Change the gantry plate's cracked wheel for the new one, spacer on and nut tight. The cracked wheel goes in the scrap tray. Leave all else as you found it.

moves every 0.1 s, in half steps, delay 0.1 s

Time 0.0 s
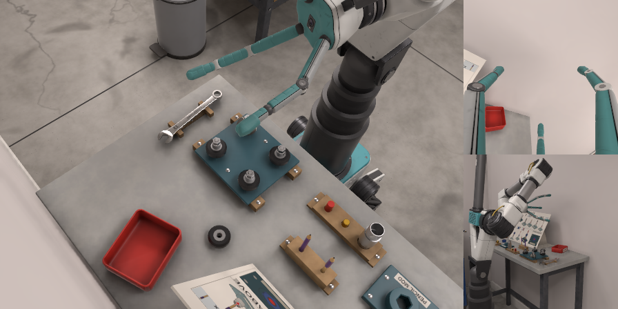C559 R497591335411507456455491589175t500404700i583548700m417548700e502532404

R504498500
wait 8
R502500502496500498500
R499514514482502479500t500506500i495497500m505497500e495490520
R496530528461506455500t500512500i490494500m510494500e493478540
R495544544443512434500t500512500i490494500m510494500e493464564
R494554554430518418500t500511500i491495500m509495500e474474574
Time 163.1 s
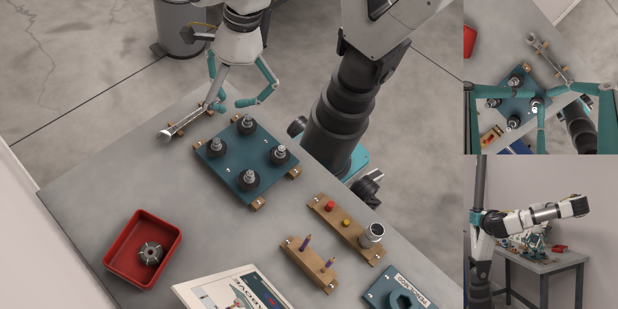C559 R503662370492598485535517592025t500481668i516509667m484510668e454577449

R441498516519392513500
R439500513527392510500
R441504512530394506500
R447514512530394502500
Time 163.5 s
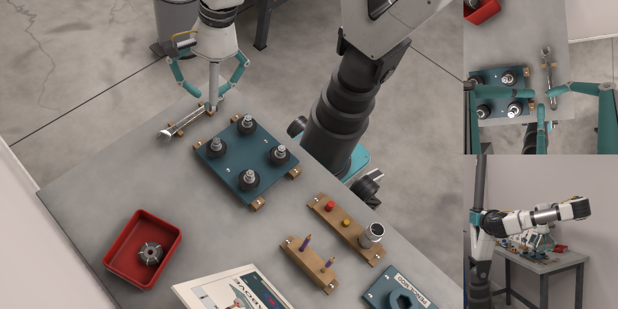C559 R493662373493599492477507597025t500481668i516509667m484510668e453579454

R457526509526404500500e496520496
R471538508520424500500e497522490
R484538503512450499500
R494528504506472500500
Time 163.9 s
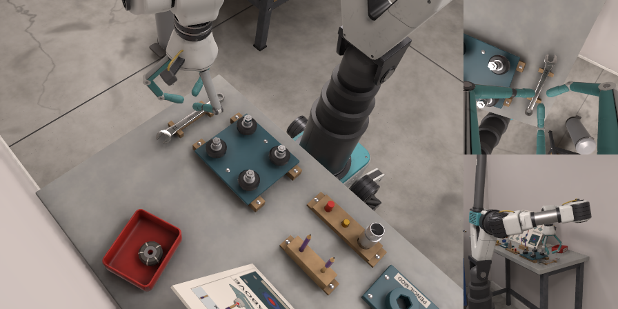C559 R487668375495600502435495576025t500481668i516509667m484510668e452582453

hold
hold
hold
hold
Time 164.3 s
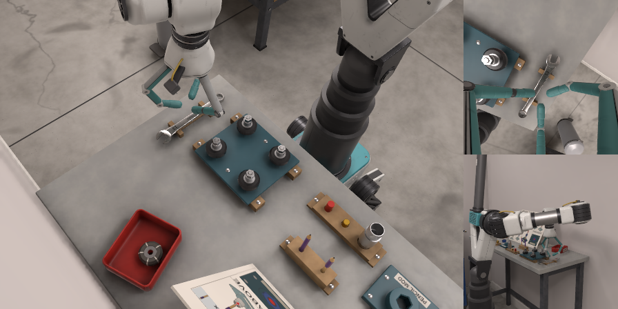C559 R487669376495600502433495574025t500481668i516509667m484510668e452583453

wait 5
R502518498
R502540498500498500500
R502552496
R502548496500496500500
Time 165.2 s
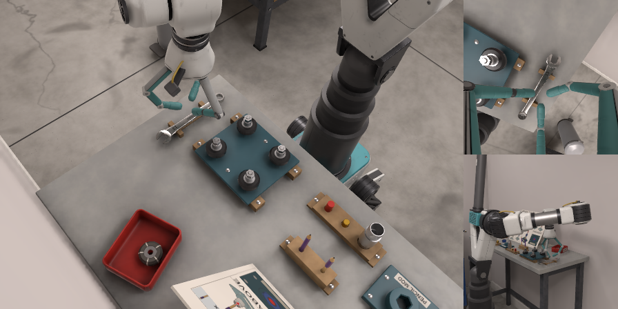C559 R487673375495600502432495573025t500481668i516509667m484510668e452586452

R502536498
R502524500
R502514500
hold
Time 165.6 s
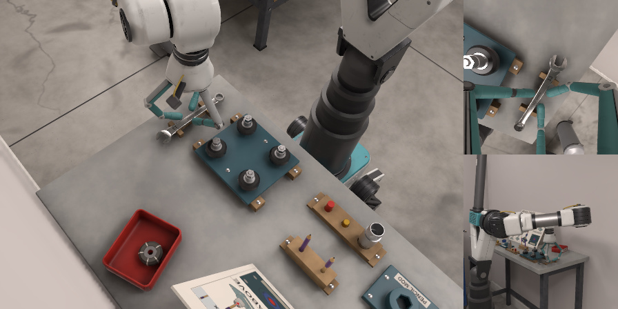C559 R487679375495600502431495572025t500481668i516509667m484510668e451589451

hold
hold
Rt500503500i498499500m502498500
Rt500506500i496498500m504497500
Ri496498500m504497500
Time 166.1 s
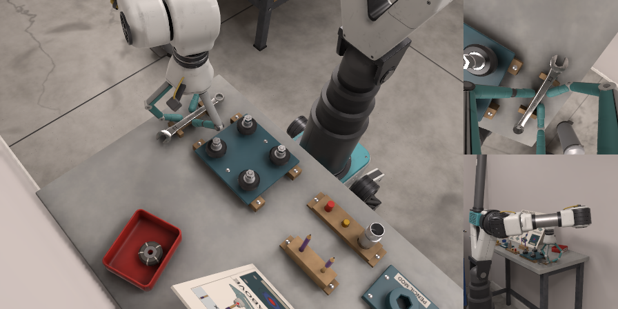C559 R487679375495600502431495572020t500484668i515509668m486508668e451589451

Rt500500499i496497500m501500500
Ri496497500
Ri496496499m499500499
Ri495497500
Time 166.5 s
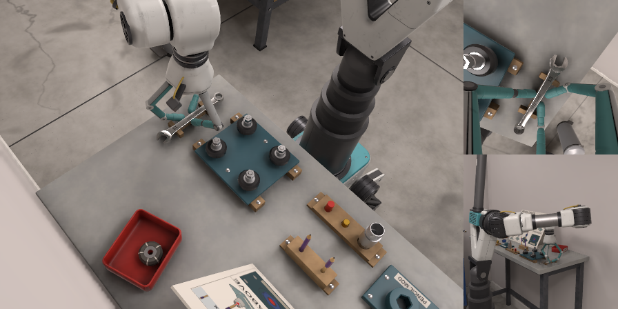C559 R487679375495600502431495572018t500483668i511507668m487508668e451589451

Ri495497500
Rt500503498i499498498m503498499
Rt500506497i497497496m506497498
Rt500508496i495495495m508495496
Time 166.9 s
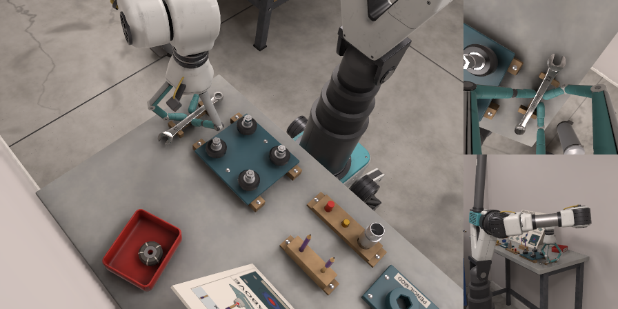C559 R487679375495600502431495572015t500483667i508506668m487508667e451589451

Rm505496497
Ri495494497
Ri497494497m501497499
hold
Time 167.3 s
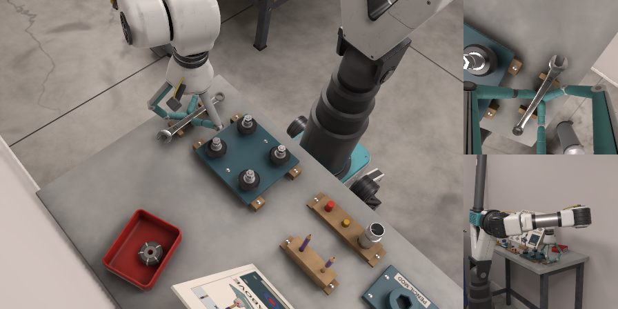C559 R487679375495600502431495572010t500484667i506506666m492506665e451589451

hold
Ri498493498
hold
hold
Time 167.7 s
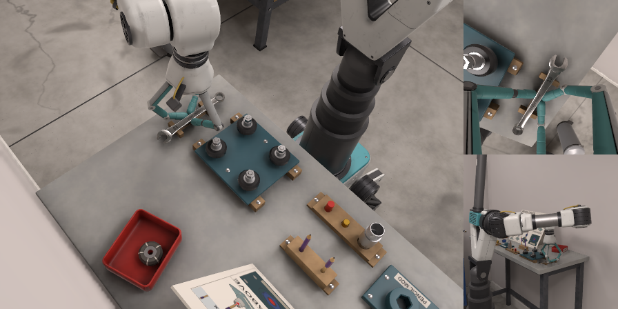C559 R487679375495600502431495572010t500484667i506506666m492506665e451589451

Ri495495496m503497498
hold
R504488500500494500500
R504472500502482500500i497495498
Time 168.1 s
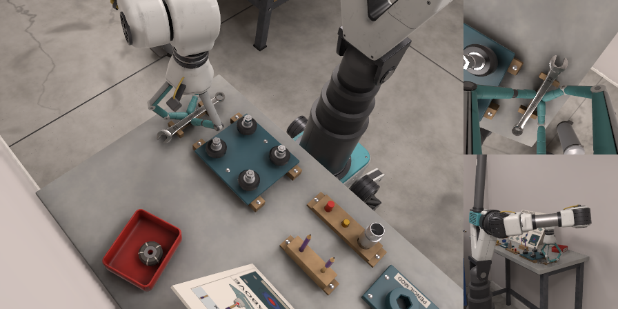C559 R487679375495600502431495572009t500484667i505506665m492506665e451589451

R504454500502460498500
R506444500502432494500e503480518
R506442502503410492500e502482524
R506442502503396492500e502484522
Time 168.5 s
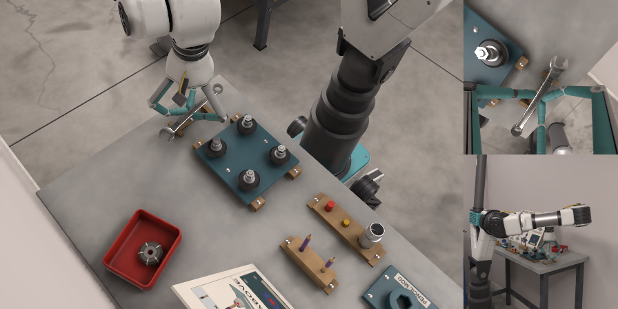C559 R487673375496600502416496554009t500484667i505506666m493506665e452586453

R510446503501392492500e502490520
R518456505501390492500
R527468512498390494500
R539482517498390494500t500507496i498494498m502497499
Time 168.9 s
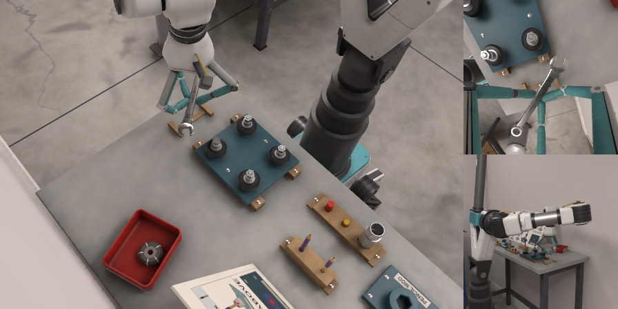C559 R489665376500600501400500490009t500484667i505506666m493506665e452584455

R545494519496390494500e499514514
R547504520496392494500e499516510
R539510515496408494500e499516508
R525508510498440496500
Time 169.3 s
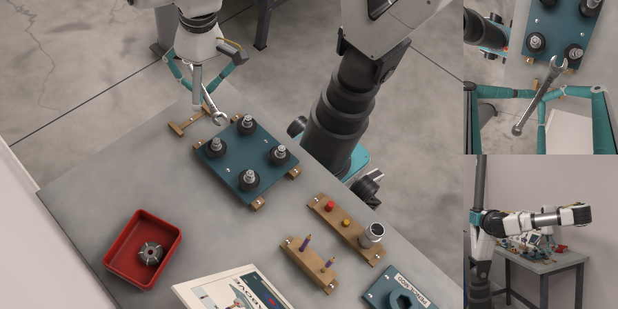C559 R495665379503600500419502442009t500484667i505506666m493506665e452586457

hold
hold
hold
hold
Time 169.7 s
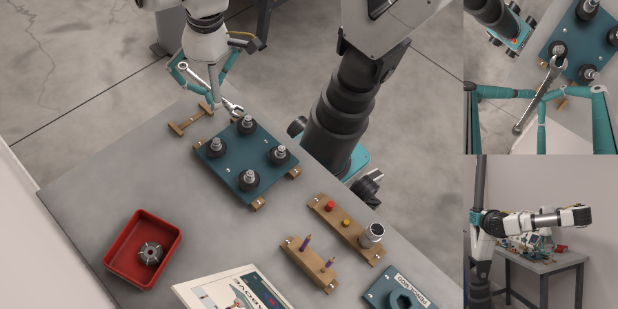C559 R497666380504600500432503427009t500484667i505506666m493506665e452587457

R504496498500500500500
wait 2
R502498500i498493498
R502498500
hold
R504502500498498500500
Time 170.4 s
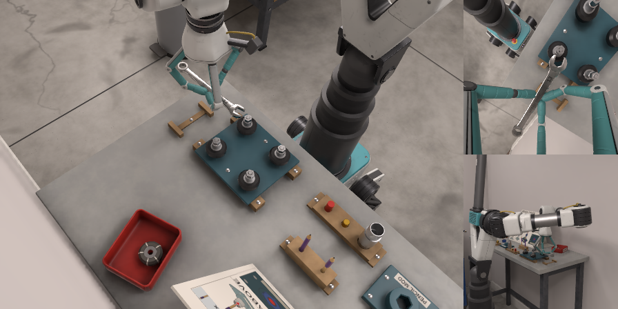C559 R497665380504600500432503427009t500484667i505506666m493506665e452587457

R504506502
R506510502496496498500
R506512500
R506510498
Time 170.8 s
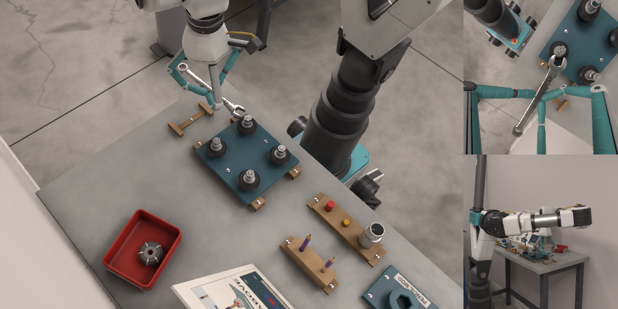C559 R498667380505600499433502426009t500484667i505506666m493506665e452588458

R508506497
R510504495
R512500495
R512500495i498493497m501496499
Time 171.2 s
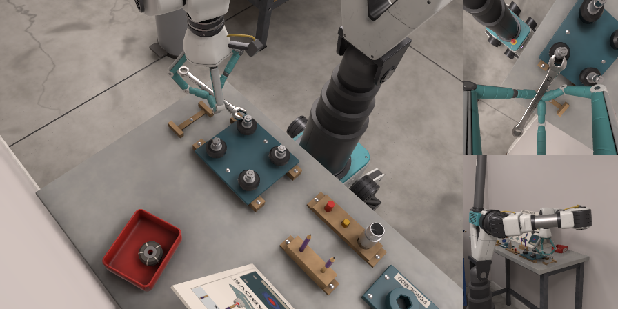C559 R499668379505600498433502426009t500484667i505506666m493506665e451589457

R512498495
R513498493
R515498493
R515500491
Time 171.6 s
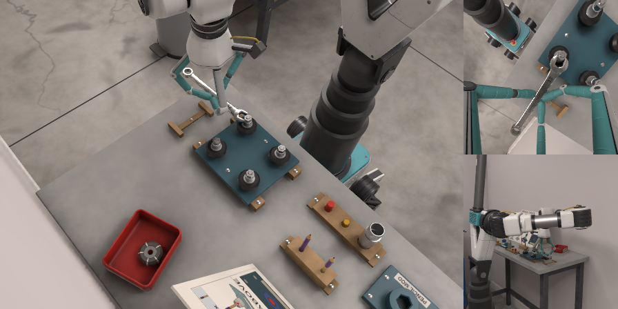C559 R500668379505600498433502426009t500484667i505505666m492505665e451589455

R515500491
R513500493
R510498495
hold
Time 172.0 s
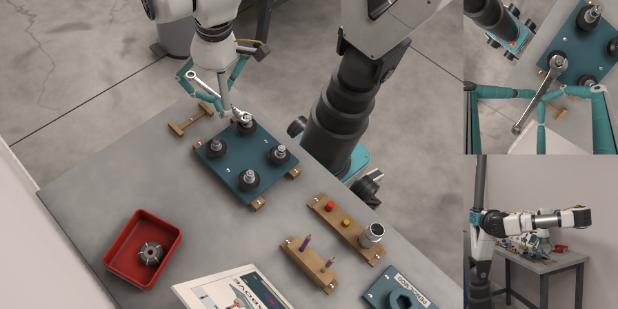C559 R502669377505600498433502426009t500484667i505505666m492505665e451589453

hold
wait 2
R504498500
R508498503500508500500
R512498507500516500500
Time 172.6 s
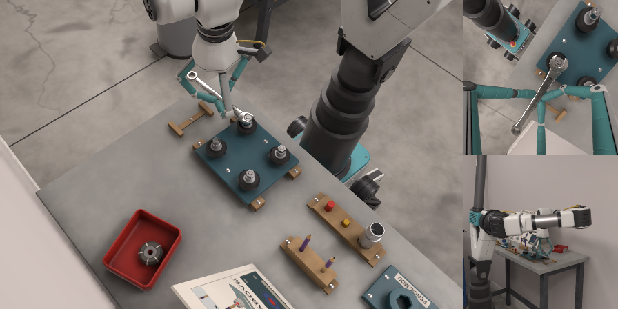C559 R502669377506600498433502426009t500484667i505505666m492505665e451589453

R515498511500524500500
R517498513500530500500
R519498515500534500500t500508496i499493498m501497499
R521498516500536500500
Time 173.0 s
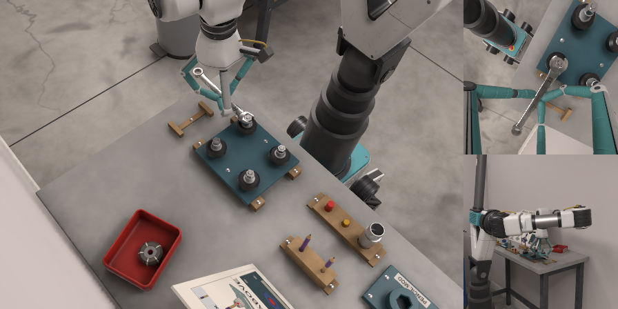C559 R504669379506600497421503439009t500484667i505506666m492506665e451589454

R523498514500536500500e501494510
R523498514500536502500e502492506
R523498512500534502500e502490504
R523496512500530502500
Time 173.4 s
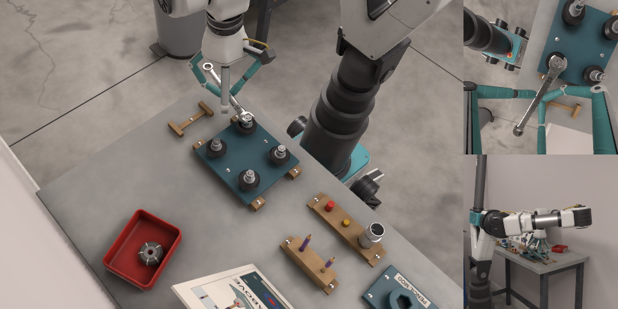C559 R507669381505600496411502455009t500485666i505506666m492507665e452588455

R521498510500526500500
R519498507500522500500
R516498505500516500500
R514498505
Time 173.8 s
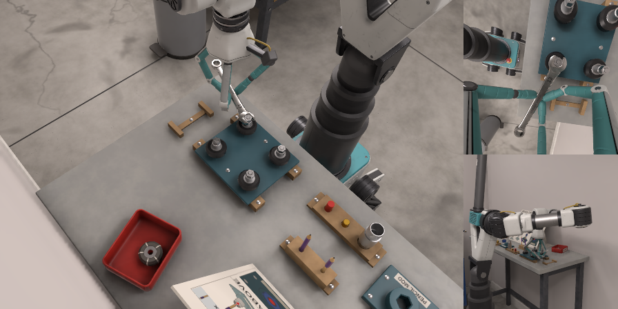C559 R508669382505600495406503465010t500486666i505507666m493508665e452587455

R512498503500506502500
hold
hold
hold
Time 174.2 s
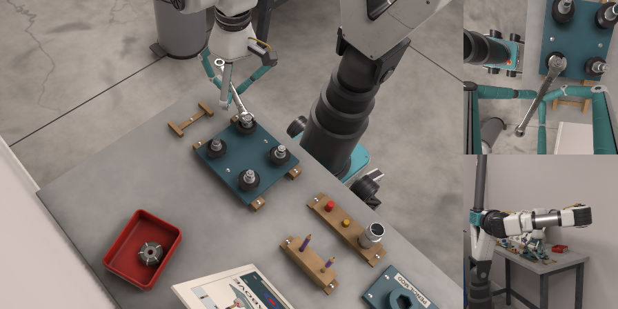C559 R509669382504600495405502468010t500486666i505507666m493508665e452587454

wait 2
R510498503500502500500
R512498503500506500500
R514498503
R514498503500508502500m501494498
R514498503500508502500
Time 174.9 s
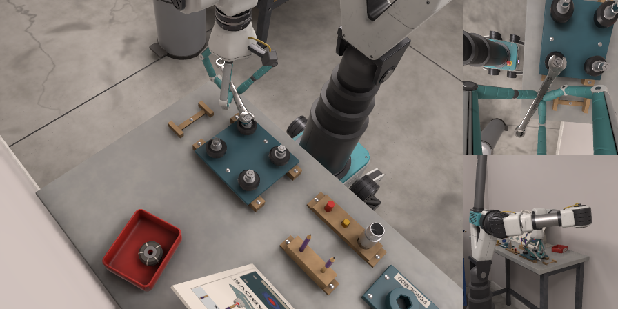C559 R509669383505600495404503471010t500486666i505507666m493507665e452587454

R514498503500508502500
R514498503502508502500
R514498503502506500500
R514498503502508500500
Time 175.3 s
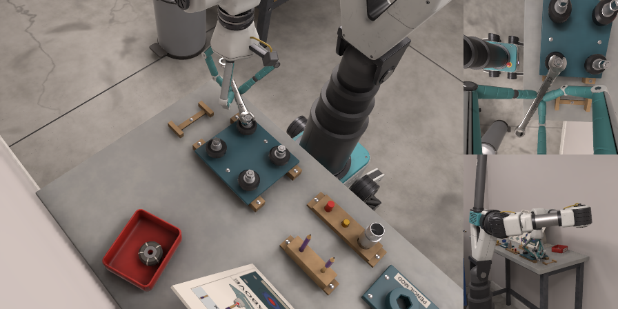C559 R510669383504600495403502475010t500486666i505507666m493508665e452587454

R504498500500500500500
R504498500500502502500
R504498500500500502500
Rt500505498i498491497
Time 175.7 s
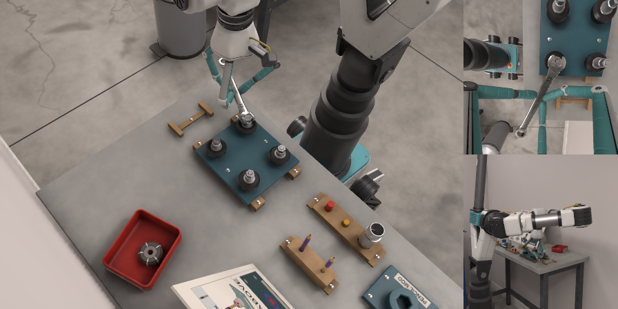C559 R510669383504600495403503476010t500486666i506507666m493508665e452587454

hold
hold
R502498498500496502500
R498498498500490502500
R496498496500486502500
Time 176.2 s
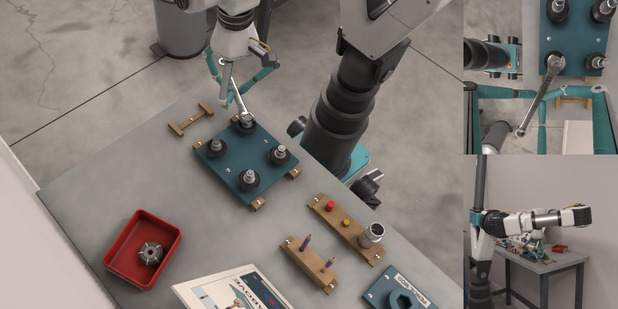C559 R509669383504600495404503474009t500485667i506506666m493507665e452587454

R496498496500486500500
hold
hold
R500498498500498502500
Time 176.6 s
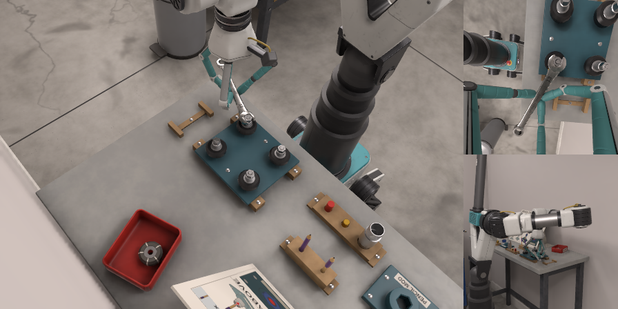C559 R509669382505600495405503469009t500484668i505505666m492506665e452588455

hold
hold
hold
hold
hold
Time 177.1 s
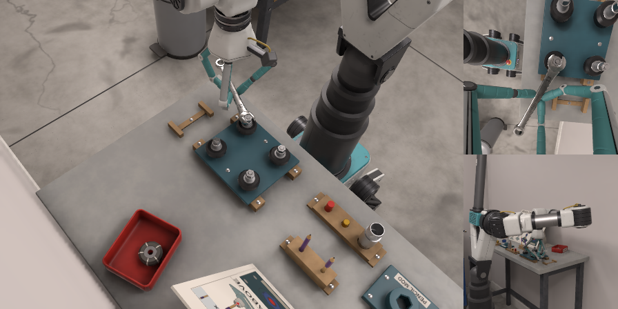C559 R508669382504600495405502468009t500484668i505505666m492506665e452588455

R502496500
R502496502
R502498504
R500498506
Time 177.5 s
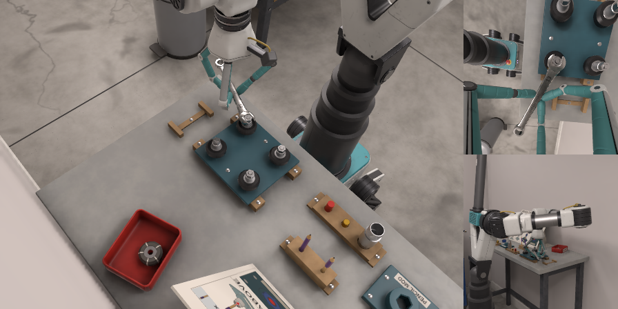C559 R508669382504600495405502468009t500484668i506505666m493506665e452588455

R499498508
R497498508
R497498510i499494498m500495499
R497498510
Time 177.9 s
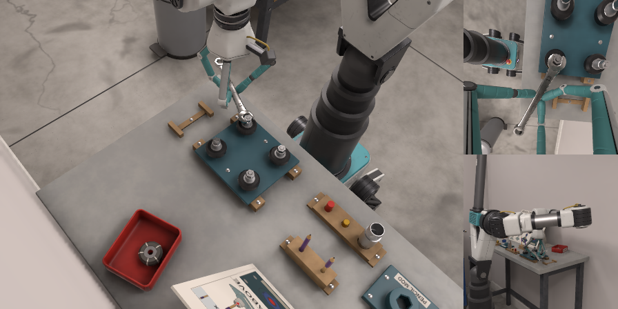C559 R508669383504600495405502468009t500484668i506505666m493505665e452588457

R497498512
R497498512
R495498512
R495498512
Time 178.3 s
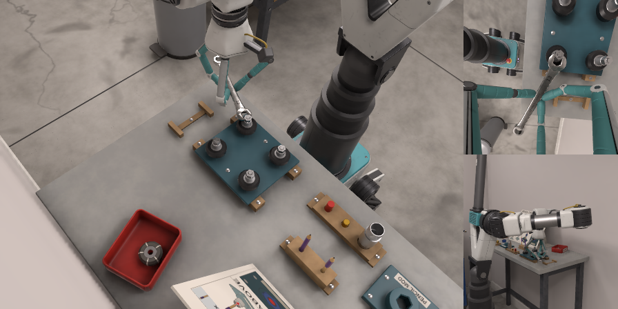C559 R507669385504600495405502468009t500484668i506505666m493505665e452588459

R497498510
Rt500508496i496496497m502498499
hold
R502496500
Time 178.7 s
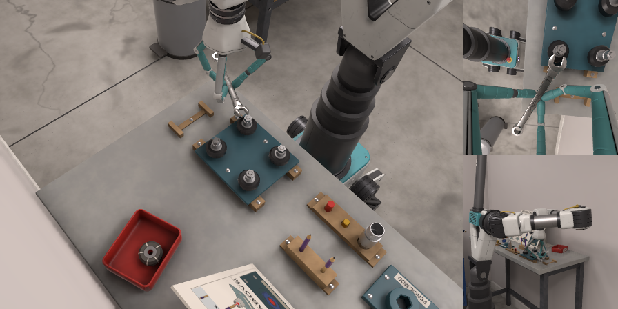C559 R506669387504600495405502468009t500484668i505505666m493505665e452589461

hold
hold
R496484496500510500500
R491472491502522500500
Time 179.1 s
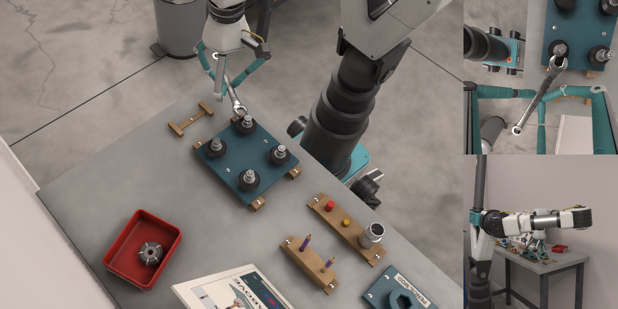C559 R506669387504600495405502468009t500484668i505506666m493506665e452588461

R475468482502542500500
R460476475504560502500e502484504
R446486466504574502500e502484500
R439494461502584502500
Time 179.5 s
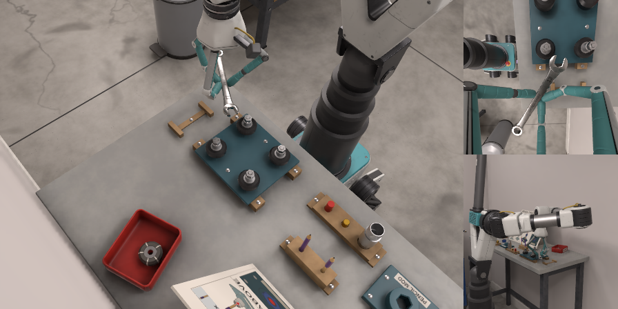C559 R501665384503600496400502491009t500484668i505506666m493506665e452586461

R437502459502588502500
R441510463500590504500
R454530470500590504500i498494498m502496498
R467546479500588504500e497514490
